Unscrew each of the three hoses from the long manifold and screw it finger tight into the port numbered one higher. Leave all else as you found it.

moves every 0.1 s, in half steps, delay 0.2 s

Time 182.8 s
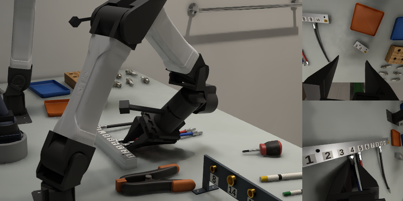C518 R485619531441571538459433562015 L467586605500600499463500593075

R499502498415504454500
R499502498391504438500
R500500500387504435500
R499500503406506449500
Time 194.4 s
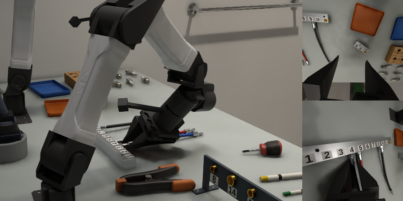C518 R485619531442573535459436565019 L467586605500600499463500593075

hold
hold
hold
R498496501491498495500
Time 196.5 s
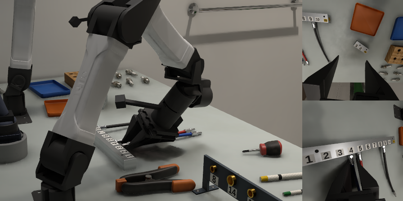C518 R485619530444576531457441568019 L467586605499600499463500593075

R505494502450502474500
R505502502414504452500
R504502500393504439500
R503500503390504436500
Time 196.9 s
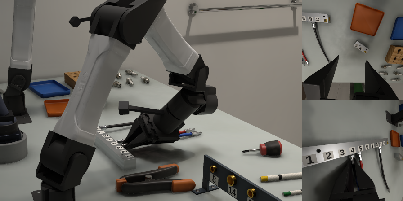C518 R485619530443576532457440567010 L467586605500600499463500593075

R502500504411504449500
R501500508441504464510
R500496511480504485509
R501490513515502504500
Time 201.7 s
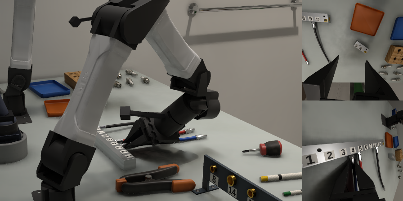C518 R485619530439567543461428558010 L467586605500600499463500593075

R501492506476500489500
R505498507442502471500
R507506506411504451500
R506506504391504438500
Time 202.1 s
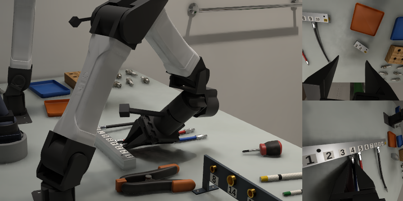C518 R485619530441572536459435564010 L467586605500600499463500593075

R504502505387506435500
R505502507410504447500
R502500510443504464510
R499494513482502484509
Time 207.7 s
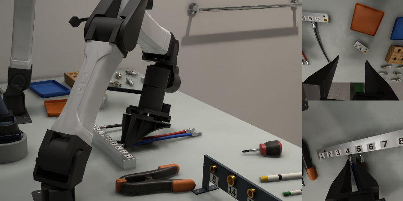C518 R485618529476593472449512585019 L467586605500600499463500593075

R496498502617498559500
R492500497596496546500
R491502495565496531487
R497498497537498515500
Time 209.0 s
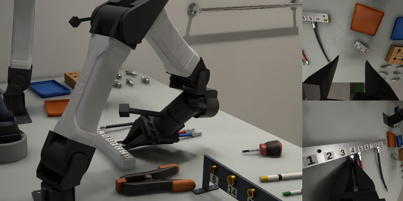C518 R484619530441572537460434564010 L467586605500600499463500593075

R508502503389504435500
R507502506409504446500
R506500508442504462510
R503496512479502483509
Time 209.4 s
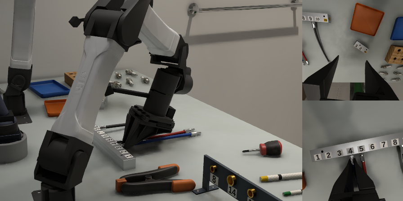C518 R485618529469594483448498585010 L467586605500600499463500593075

R502490510514500503500
R501494508553500527500
R501496506590500546500
R498498505614500558500
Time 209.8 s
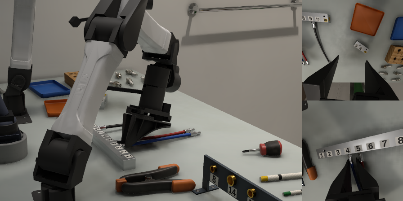C518 R485618529477593473449512585019 L467586605500600499463500593075

R494498501619496558500
R489500496596496546500
R491500495565496531487
R497492499526500510500
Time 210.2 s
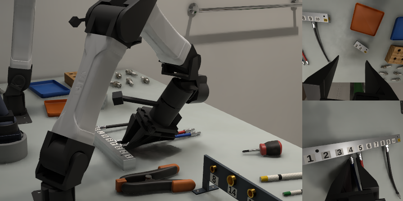C518 R485619530447580527455446572019 L467586605499600499463500593075

R499490503491500493500
R503498503450502474500
R503504503412502453500
R503504503391502438500
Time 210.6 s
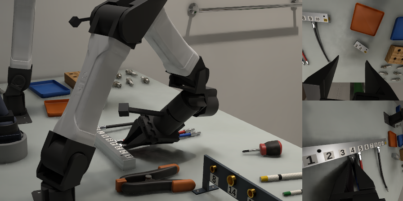C518 R484619530442572537459435564010 L467586605500600499463500593075

R503500503388504437500
R502500506410504447500
R503500507441504464510
R503494512480502485509
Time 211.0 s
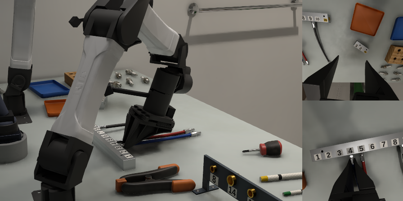C518 R485618529470594483448499585010 L467586605500600499463500593075

R502490514514502503500
R498492512553500527500
R501494508590500546500
R499496507614500558500
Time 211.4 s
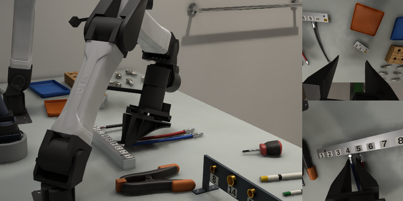C518 R485618529477593472449512585019 L467586605500600499463500593075

R495498504619498558500
R488500498596496546500
R489500494565496531487
R497490499526500510500
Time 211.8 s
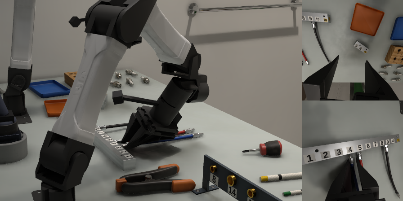C518 R485618530446580527456446572019 L467586605499600499463500593075

R501486502491500493500
R503494503450502474500
R506502504415502454500
R506502504393504439500
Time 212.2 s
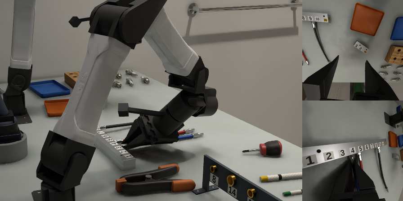C518 R484619530442573536459435564010 L467586605500600499463500593075

R506500504390504436500
R505498507412504447500
R504498509443504464510
R502494514482502484509
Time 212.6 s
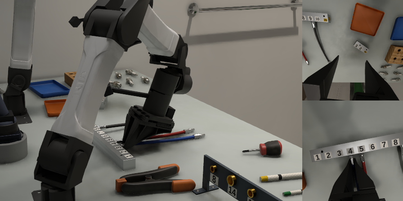C518 R485619529470594483448499585010 L467586605500600499463500593075

R501488517515502504500
R501492513553500527500
R500494511590500546500
R499496507614500558500
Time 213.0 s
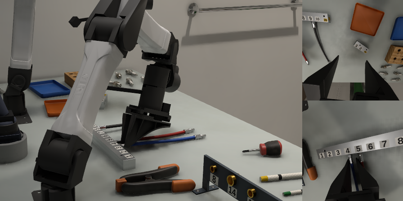C518 R485618529476593472449513585019 L467586605499600499463500593075

R495498504619498558500
R491500499598496545500
R492500497567496530487
R499492498528500510500
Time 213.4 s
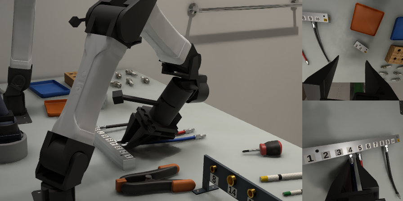C518 R485618530446580527456446572019 L467586605499600499463500593075

R503486503491500493500
R504494505450502474500
R506502504414504452500
R506502504393504439500
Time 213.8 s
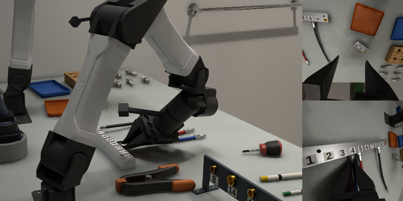C518 R484619530442573536459435564010 L467586605499600499463500593075

R504500505390504436500
R503498507410504447500
R504498509442504462510
R503492516482502484509
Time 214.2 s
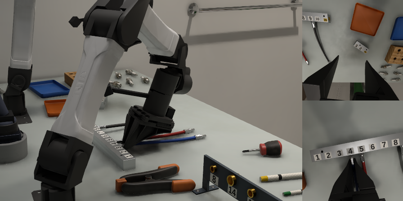C518 R485619529470594483448499585010 L467586605500600499463500593075

R503488516515502504500
R500492511553500527500
R499494509590500546500
R497496508614500558500
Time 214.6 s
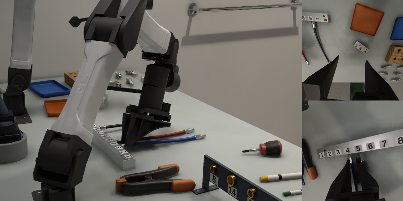C518 R485618529477593472449513585019 L467586605499600499463500593075

R493498505619496558500
R490500502599496547500
R490502498568498532487
R497498497538500516500
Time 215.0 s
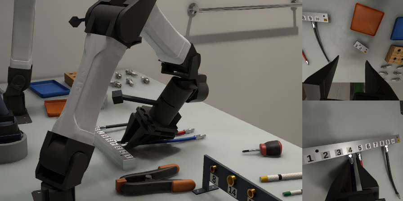C518 R484618530446580526455446572019 L467586605499600499463500593075

R497498497518500507500
hold
hold
hold
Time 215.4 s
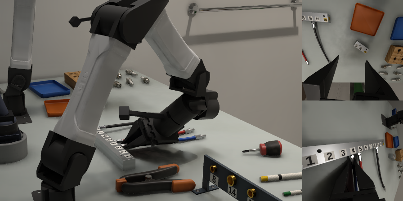C518 R484619530439567543461428558010 L467586605500600499463500593075

R498492501492500497500
R502490506476500489500
R507498506441502469500
R509504507411502451500
R509504505393502437500
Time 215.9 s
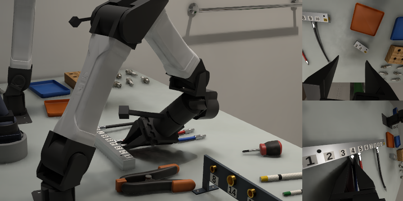C518 R484619530440570539461432561010 L467586605500600499463500593075

R509502505390504436500
R508502508412504447500
R507500510444504461510
R504494514481502482509
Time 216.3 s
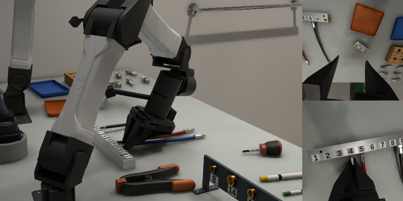C518 R484619529465593489448490585010 L467586605500600499463500593075

R503488516516502502500
R501490513555500526500
R502492510591500546500
R498494505614500558500
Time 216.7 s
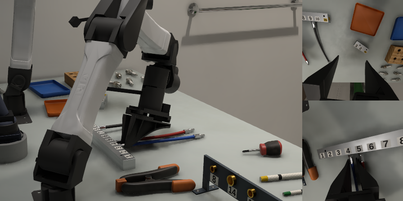C518 R485618529478593470449516585019 L467586605499600499463500593075

R494496501619496558500
R489500494596496546500
R491500493565498531487
R499490498526500510500
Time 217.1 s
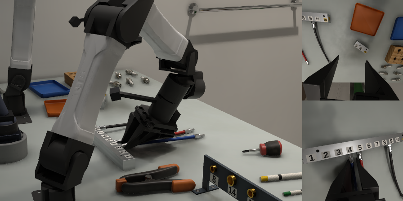C518 R485618530450584520454454576019 L467586605499600499463500593075

R505486502491500493500
R508496503451502471500
R511504504414502452500
R511504506393504439500
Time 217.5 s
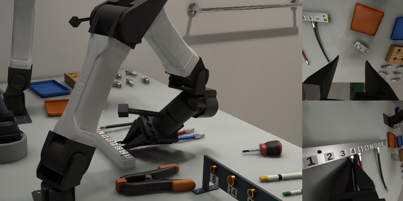C518 R484619529440571538460433562010 L467586605499600499463500593075

R511500506389504435500
R509500507412504447500
R507500510442504462510
R504494515483502481509
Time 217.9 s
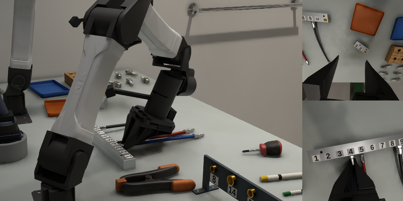C518 R484619528465593490448490585010 L467586605500600499463500593075

R503488518516502502500
R502490514555500526500
R503492512591500546500
R499496509616500557500
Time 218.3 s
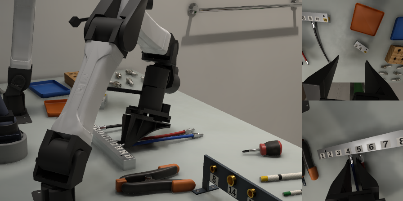C518 R485618529478593470449516585019 L467586605499600499463500593075

R493498505620498557500
R490500498598496545500
R489500494565496529487
R497492499526500510500
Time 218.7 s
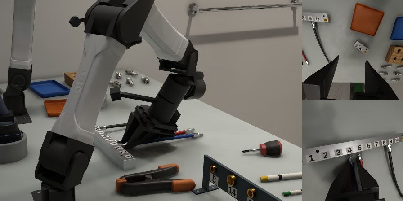C518 R485618530449584521454453575019 L467586605499600499463500593075

R502488504491500493500
R504496505450502474500
R507502506412504453500
R507502506391504438500
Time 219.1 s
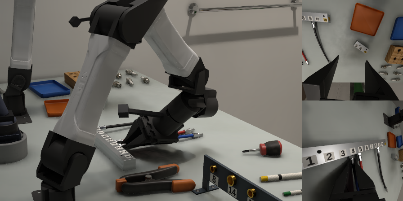C518 R484619530441571538460433562010 L467586605499600499463500593075

R505500507390504436500
R506500508412504447500
R505498511445504463510
R504494514482502484509
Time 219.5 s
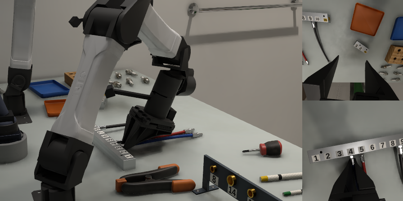C518 R484619529466593489448491585010 L467586605500600499463500593075

R504488514517502504500
R502490510553500527500
R503492507590500546500
R501494506614500558500
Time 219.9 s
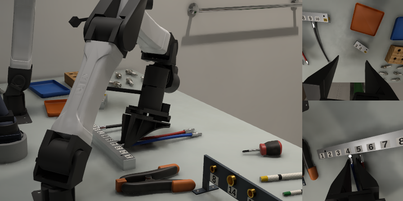C518 R485618529478593470449515585019 L467586605499600499463500593075

R494498502619498558500
R490500498595496544500
R491502495565498529487
R500492500526500510500
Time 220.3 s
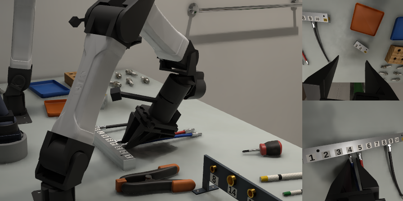C518 R485618530450584521454453575019 L467586605499600499463500593075

R504488505491500493500
R507496506450502474500
R509504507414502452500
R509504507393504439500
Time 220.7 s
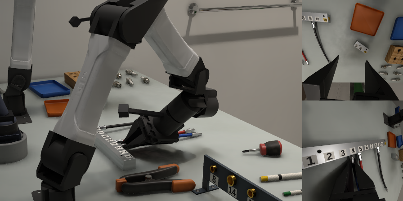C518 R484619530441571538460433562010 L467586605500600499463500593075

R507502506392504436500
R506500508414504448500
R505500511445504463510
R502494514482502484509
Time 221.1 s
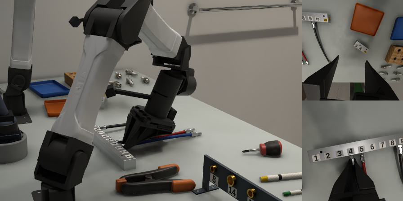C518 R485619529466593489448491585010 L467586605500600499463500593075

R502488519516502502500
R501490513553500527500
R502492510590500546500
R499494507617500559500
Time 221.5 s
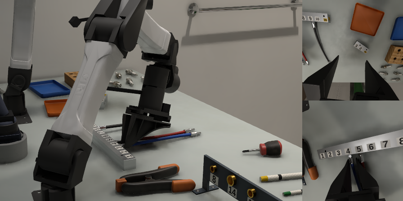C518 R485618529478593470449516585019 L467586605499600499463500593075

R494498502621498559500
R490502498598496545500
R491504493568498532487
R495498493538500516500
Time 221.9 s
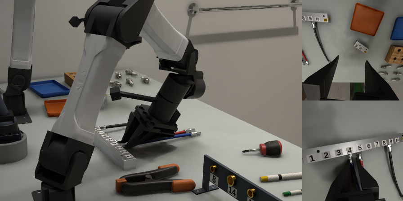C518 R485618530450584521454454576019 L467586605499600499463500593075

R496498495
hold
hold
hold
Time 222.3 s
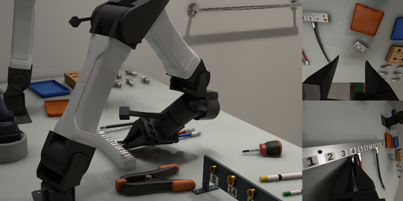C518 R484619530439567543461428558010 L467586605499600499463500593075

R498494501491500495500
R502490506475500487500
R505496507441502469500
R507504510411502451500
